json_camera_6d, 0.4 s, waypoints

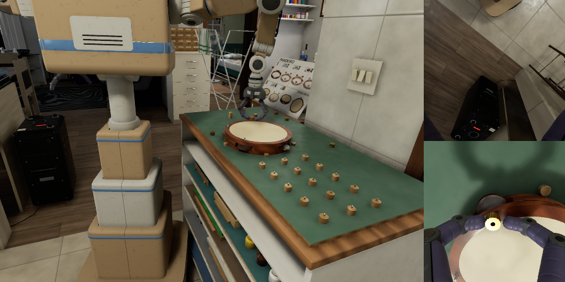R 173 -90 1108, -3 92 40, 92 18 -36, 20, tips 0 -19 130, 0 18 131. L -689 -263 1274, -3 92 40, -47 34 -81, 126, tips 0 101 126, 0 -101 129. Base. Camera 1290, 3 -92 -40
{"right": {"position": [0.173, -0.090, 1.108], "rotation": [0.399, -0.354, 0.846, 0.917, 0.183, -0.355], "gripper": 0.020, "thumb": [0.000, -0.019, 0.130], "index": [0.000, 0.018, 0.131]}, "left": {"position": [-0.689, -0.263, 1.274], "rotation": [0.883, 0.208, -0.421, -0.469, 0.340, -0.815], "gripper": 0.126, "thumb": [0.000, 0.101, 0.126], "index": [0.000, -0.101, 0.129]}, "base": [0.000, 0.000, 0.000]}

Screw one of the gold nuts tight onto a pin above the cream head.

{"right": {"position": [0.172, -0.089, 1.109], "rotation": [0.621, -0.300, 0.724, 0.783, 0.267, -0.562], "gripper": 0.000, "thumb": [0.000, -0.011, 0.127], "index": [0.000, 0.004, 0.125]}, "left": {"position": [-0.689, -0.263, 1.274], "rotation": [0.883, 0.209, -0.421, -0.469, 0.340, -0.815], "gripper": 0.126, "thumb": [0.000, 0.102, 0.126], "index": [0.000, -0.101, 0.129]}, "base": [0.000, 0.000, 0.000]}
